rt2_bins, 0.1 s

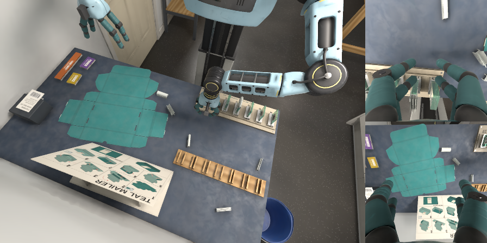R 333 -341 410, 0 0 -100, 0 100 0, 112, tips 19 -66 131, 19 66 131, -19 66 131, -19 -66 131. L 317 53 118, -1 1 -100, 9 -100 -1, 34, tips 18 25 131, 19 -26 131, -19 -25 131, -19 25 131. Base. Camera 736 78 830, -41 -14 -90, -35 94 2

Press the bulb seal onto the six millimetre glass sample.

0 128 128 128 128 128 128 0 128 128 128 128 128 128 128 128 128 128 128 128 144 124 122 127 128 134 176 128 128 128 128 128 128 128 128 128 128 128 128 128 128 128
